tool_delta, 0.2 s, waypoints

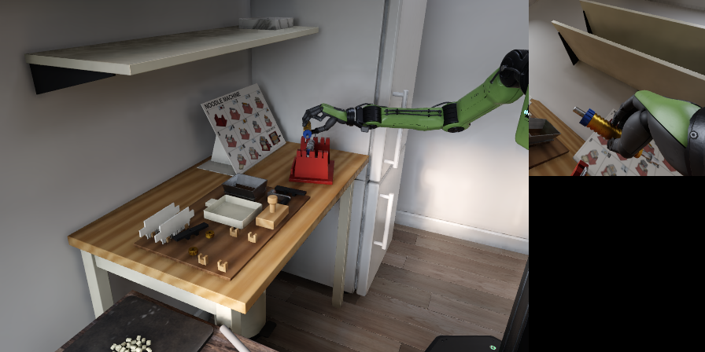R 157 447 1410, -78 62 7, -62 -78 6, 22, tips 15 28 124, 23 65 125, 7 65 125, -10 43 55. Base. Camera 1467, 0 41 91, 100 0 0

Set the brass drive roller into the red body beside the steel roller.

R500501499500500500485t504535485i498485495m499483493r500500500 B498500458
